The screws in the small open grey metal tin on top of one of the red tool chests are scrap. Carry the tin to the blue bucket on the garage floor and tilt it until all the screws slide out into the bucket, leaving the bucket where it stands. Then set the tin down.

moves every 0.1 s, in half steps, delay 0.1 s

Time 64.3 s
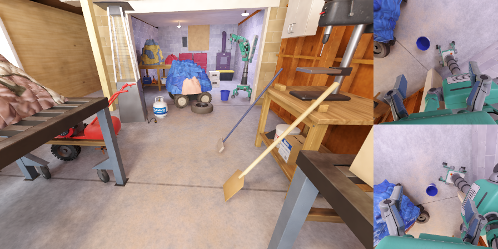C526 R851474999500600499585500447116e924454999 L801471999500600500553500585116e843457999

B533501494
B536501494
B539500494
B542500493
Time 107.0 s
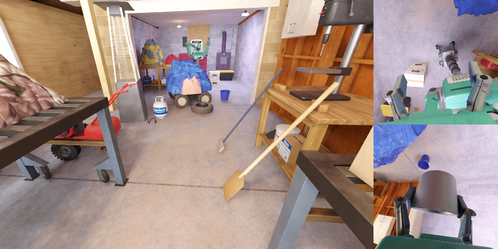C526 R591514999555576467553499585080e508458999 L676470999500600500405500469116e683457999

B548532495
B550533495
B552534494
B555535494
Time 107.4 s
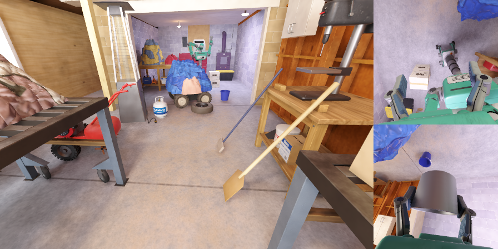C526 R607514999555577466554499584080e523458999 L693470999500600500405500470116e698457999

B556536494
B557538494
B558539494
B559539494
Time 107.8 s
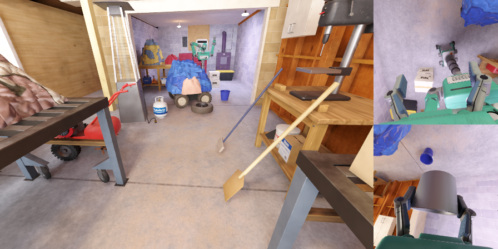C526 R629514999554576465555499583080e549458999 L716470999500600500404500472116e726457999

B561540493
B562541493
B562541493
B563541494
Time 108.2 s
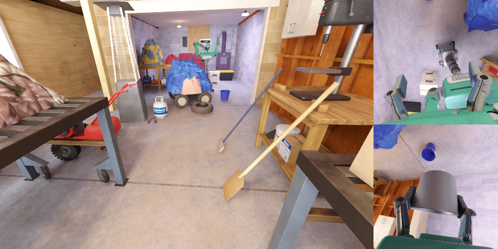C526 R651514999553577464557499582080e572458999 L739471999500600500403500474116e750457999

B564541493
B564541493
B563542493
B563542493
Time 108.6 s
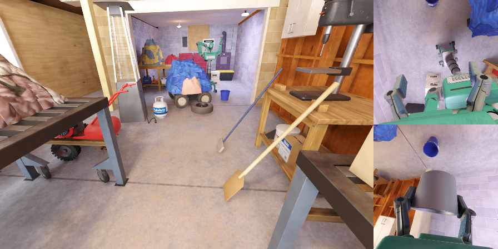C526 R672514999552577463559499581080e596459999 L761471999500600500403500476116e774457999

B563542493
B563541494
B562541494
B561540494
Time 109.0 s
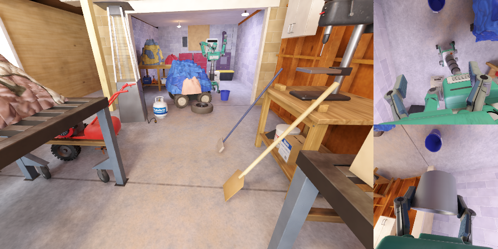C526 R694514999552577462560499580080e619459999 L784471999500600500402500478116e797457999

B560539493
B559538493
B558538494
B557537494
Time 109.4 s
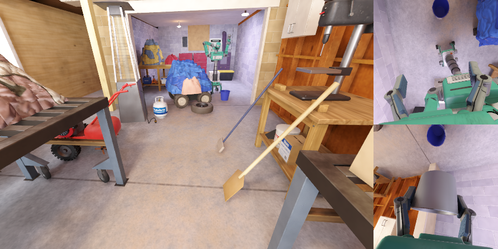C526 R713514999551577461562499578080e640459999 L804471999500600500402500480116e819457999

B555536494
B553535494
B551534495
B549533495
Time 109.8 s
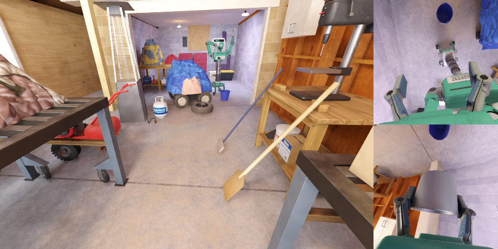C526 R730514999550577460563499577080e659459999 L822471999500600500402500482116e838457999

B547531495
B545529495
B542527495
B539526496
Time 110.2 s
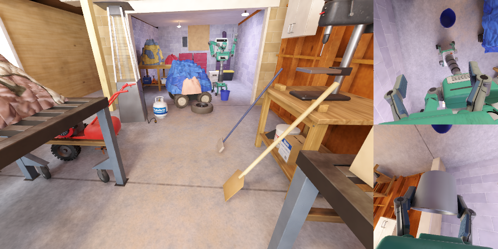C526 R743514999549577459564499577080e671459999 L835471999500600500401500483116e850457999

B537524496
B534523496
B532521497
B529519497
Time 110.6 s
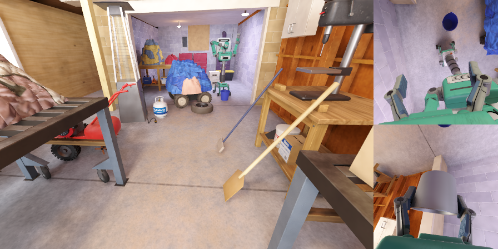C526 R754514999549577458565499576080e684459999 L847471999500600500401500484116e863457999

B525517497
B522515498
B519513498
B517511498
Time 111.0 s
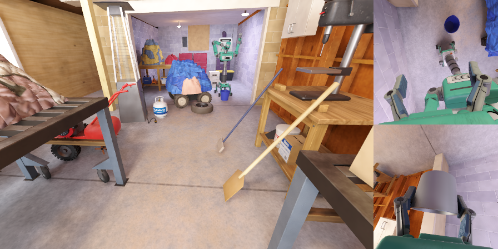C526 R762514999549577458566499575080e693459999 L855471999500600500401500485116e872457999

B513509498
B510506499
B506504500
B503502500
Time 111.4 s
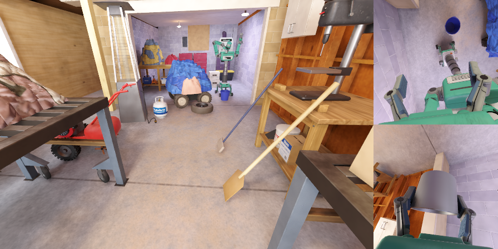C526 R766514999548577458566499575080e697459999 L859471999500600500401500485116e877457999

hold
hold
hold
hold
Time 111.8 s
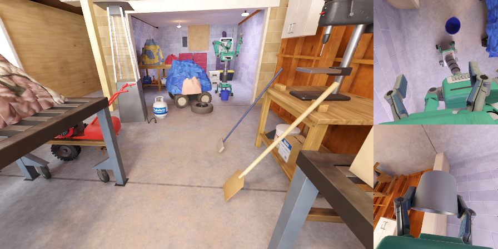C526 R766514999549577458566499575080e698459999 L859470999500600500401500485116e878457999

hold
hold
hold
R501498504 L501500504
R502504502e501508494 L501506504e499510494
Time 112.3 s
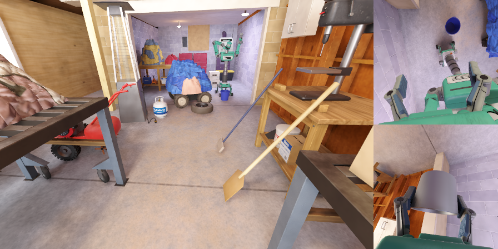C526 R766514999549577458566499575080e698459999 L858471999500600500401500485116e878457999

R502512502e501518494 L503512505e499520494
R502520502e503526494 L504520503e499528492
R501526504e503532496 L502528502e497534492
R501532504e503538496 L501536504e497540493
